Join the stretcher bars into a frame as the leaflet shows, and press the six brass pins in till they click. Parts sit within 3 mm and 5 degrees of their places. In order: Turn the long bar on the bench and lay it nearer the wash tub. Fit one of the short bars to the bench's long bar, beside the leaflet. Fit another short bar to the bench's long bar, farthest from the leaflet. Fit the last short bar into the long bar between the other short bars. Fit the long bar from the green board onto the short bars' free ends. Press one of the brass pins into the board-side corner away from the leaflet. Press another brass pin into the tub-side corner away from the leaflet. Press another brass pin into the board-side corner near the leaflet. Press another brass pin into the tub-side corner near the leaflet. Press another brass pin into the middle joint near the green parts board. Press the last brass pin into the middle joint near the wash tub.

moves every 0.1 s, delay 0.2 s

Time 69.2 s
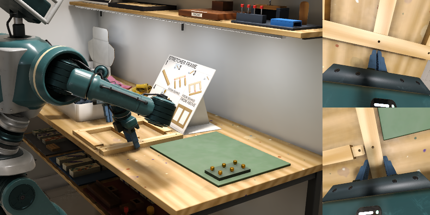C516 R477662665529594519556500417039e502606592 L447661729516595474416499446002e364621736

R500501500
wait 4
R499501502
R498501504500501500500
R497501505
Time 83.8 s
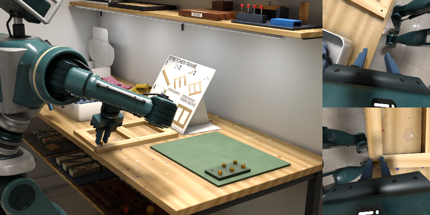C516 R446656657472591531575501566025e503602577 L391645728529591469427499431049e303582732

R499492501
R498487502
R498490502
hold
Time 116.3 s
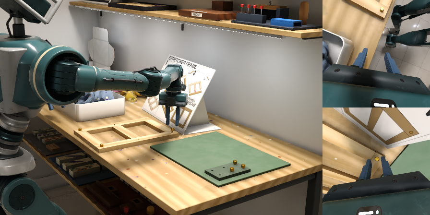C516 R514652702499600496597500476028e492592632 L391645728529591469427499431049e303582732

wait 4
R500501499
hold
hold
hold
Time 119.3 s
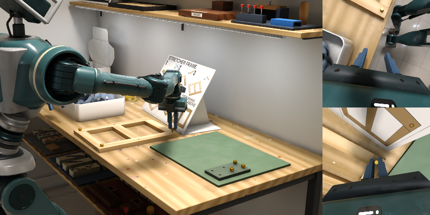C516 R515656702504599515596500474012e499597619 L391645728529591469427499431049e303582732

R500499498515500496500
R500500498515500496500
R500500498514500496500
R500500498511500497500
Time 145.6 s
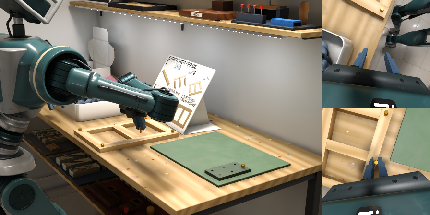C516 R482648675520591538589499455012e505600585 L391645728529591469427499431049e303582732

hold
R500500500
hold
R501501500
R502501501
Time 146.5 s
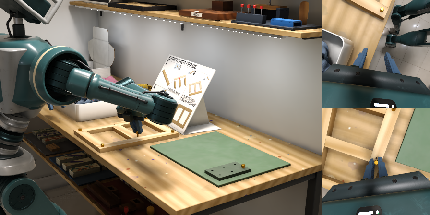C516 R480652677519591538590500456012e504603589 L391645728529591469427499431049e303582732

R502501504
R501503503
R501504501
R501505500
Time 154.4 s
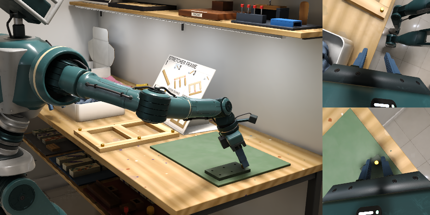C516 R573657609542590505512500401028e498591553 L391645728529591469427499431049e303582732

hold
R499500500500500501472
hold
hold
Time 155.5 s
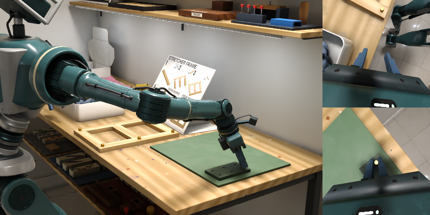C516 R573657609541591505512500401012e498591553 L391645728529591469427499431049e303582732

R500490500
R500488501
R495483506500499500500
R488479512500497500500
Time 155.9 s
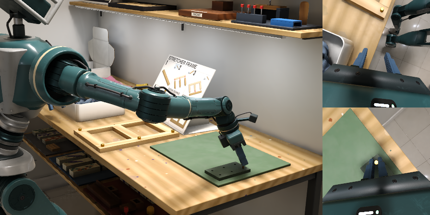C516 R573655609541591505512500401012e498590553 L391645728529591469427499431049e303582732

R476485523499492500500
R467494533499489500500
R461499539500487500500
R460500539501487500500
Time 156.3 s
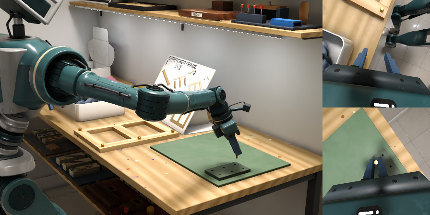C516 R564648617541591509522499402012e498589552 L391645728529591469427499431049e302582732

R460500538500488501500
R460500539500488501500
R460500539500487500500
R460500539500487500500e506503514
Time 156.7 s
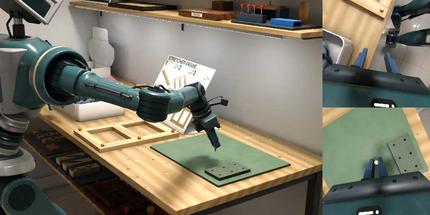C516 R547648633539591516539500408012e499590554 L391645728529591469427499431049e303582732

R460500538500488500500
R461500539500488500500
R460501538500487501500
R460500538500487501500
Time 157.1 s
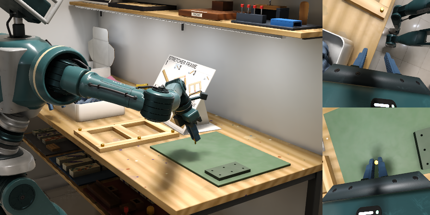C516 R533647647537590522553499415012e501592559 L391645728529591469427499431049e303582732

R459499538500488500500
R459500539500488500500
R459500539501488500500e505506534
R460500538500487501500
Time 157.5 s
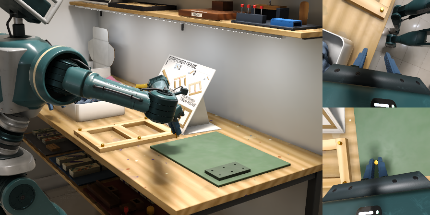C516 R515647663532591528567499426012e504596570 L391645728528591469427499431049e303582732

R460499538500487501500
R460499538500488500500
R460499538501488500500
R459500538501487500500
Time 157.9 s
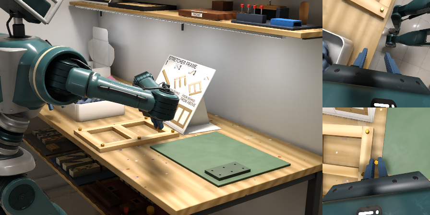C516 R496647680525591534581500441012e505600590 L391645728528591469427499431049e303582732

R459500538500487500500
R459499538500488500500
R459499538500488500500
R459500537501488500500e486499541
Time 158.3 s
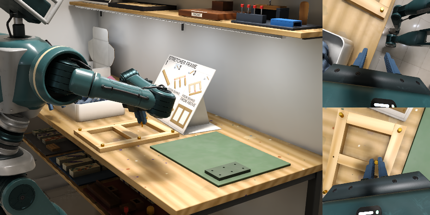C516 R479647696519591538590500457012e501603607 L391645728528591469427499431049e303582732

R459500537501487500500
R460499537501487500500
R462501535500487501500
R467504530500489500500
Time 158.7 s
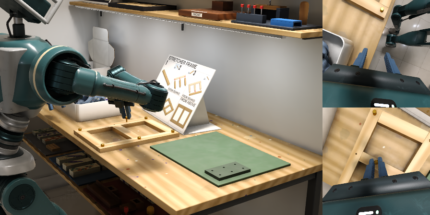C516 R462647711512590541596499474012e495602624 L391645728528591469427499431049e303582732

R477511520500493500500
R488516511
R496513504
hold
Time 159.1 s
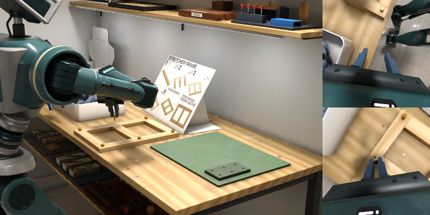C516 R452651721507591541599499484012e488604633 L391645728529591469427499431049e303582732

hold
hold
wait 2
R501500502
R501500504
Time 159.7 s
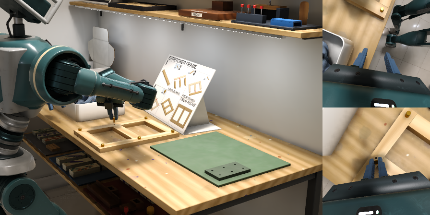C516 R452652721507591542599500484012e487605634 L391645728529591469427499431049e303582732

R500500506
R500500506
R501501505
R500503503
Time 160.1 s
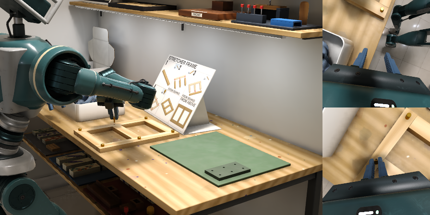C516 R452652723507591542599500484012e486604635 L391645728529591469427499431049e303582732

R500505501
R500506500
R500505500
R500506500
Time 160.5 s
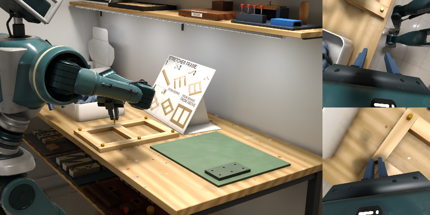C516 R452654724507591542599500484012e486605635 L391645728529591469427499431049e303582732

R500506500
R500506500
hold
hold
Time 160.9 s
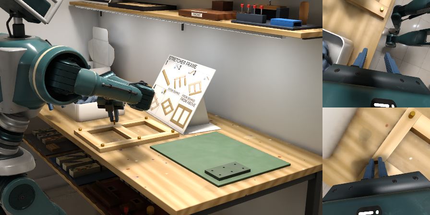C516 R452656724507591542599500484012e485606635 L391645728529591469427499431049e303582732

R501502499
hold
R501502499500500500514
hold
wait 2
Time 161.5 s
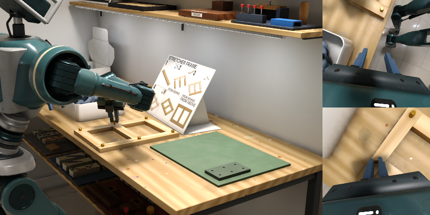C516 R452656724507590542599500484018e486606635 L391645728529591469427499431049e303582732

R499498501
R500492502
R500486503
R500489503
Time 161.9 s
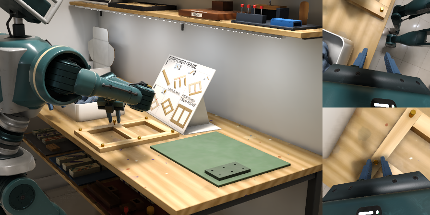C516 R452655724507590542599500484026e486606635 L391645728529591469427499431049e303582732

hold
hold
R501500500500500500481
hold
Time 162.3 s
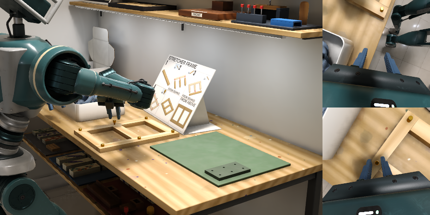C516 R452653725507590542599500484026e486605636 L391645728529591469427499431049e303582732

hold
R500500500
hold
R500503500
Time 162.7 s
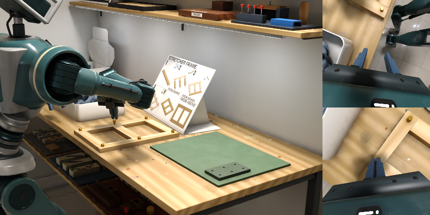C516 R452653725507590542599500484004e486605636 L391645728529591469427499431049e303582732

R500507500
R500509500
R500509499
R500510499
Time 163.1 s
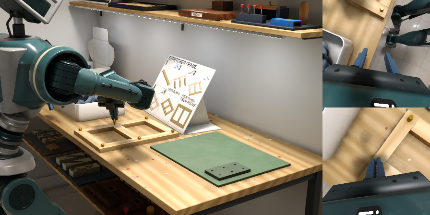C516 R452654725507590542599500484004e485605636 L391645728529591469427499431049e303582732

R500512499
R500513499
R500513499
hold
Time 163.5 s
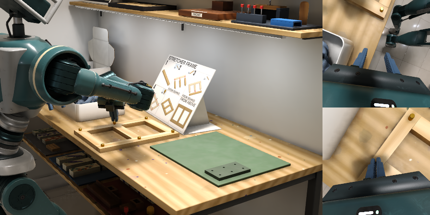C516 R452656725507590543599500484004e485606635 L391645728529591469427499431049e303582732

R500508499
R500502500
R500495500
R500494500
hold
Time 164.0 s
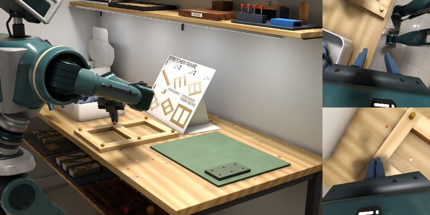C516 R452656725507590542599500484004e485606635 L391645728529591469427499431049e303582732

hold
hold
R500487500
R502474498500501500507
R510467492500503500500
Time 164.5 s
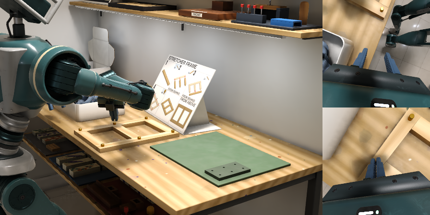C516 R452654725507591542599500484004e486605636 L391645728529591469427499431049e303582732

R521470484500506500513
R531476477500508500500
R538483473500510500510
R541486471499511500500
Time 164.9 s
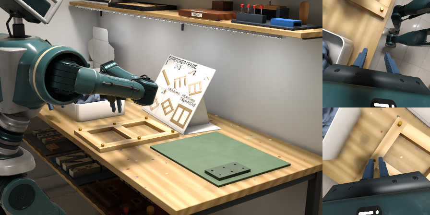C516 R458642720509590542598500479020e492599631 L391645728529591469427499431049e303582732

R541487470499511500510
R540487469500511500500
R540487469500511500510
R541487470500511500500
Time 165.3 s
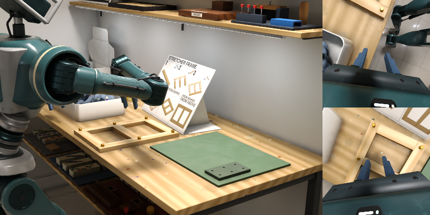C516 R475636708516591540593500464039e500597617 L391645728529591469427499431049e303582732

R540487470499511500509
R538487471499511500500
R535488473500510500503
R526492480500507500500
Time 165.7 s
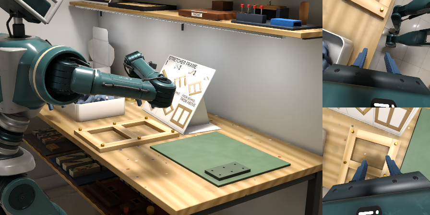C516 R490631697521591537587500451057e504595607 L391645728529591469427499431049e303582732

R516495488499504500500
R508498495
R503499498500501500500
hold
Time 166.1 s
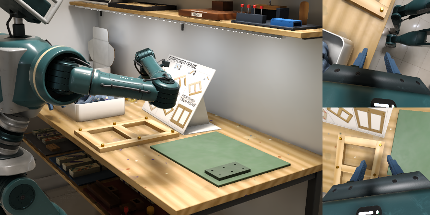C516 R501627688525591534581500442060e506592598 L391645728529591469427499431049e303582732

hold
hold
hold
hold
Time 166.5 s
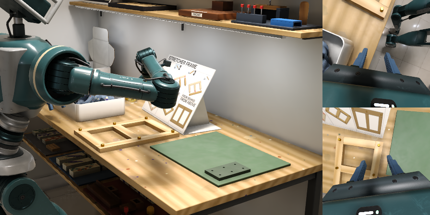C516 R502627688525591534581500442060e506592597 L391645728529591469427499431049e303582732

hold
hold
hold
hold
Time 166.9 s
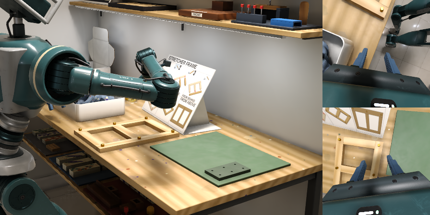C516 R502627688525591534581500442060e506592597 L391645728529591469427499431049e303582732

hold
hold
hold
hold
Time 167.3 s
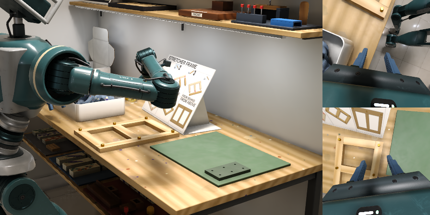C516 R502627688525591534581500442060e506592597 L391645728529591469427499431049e303582732

done
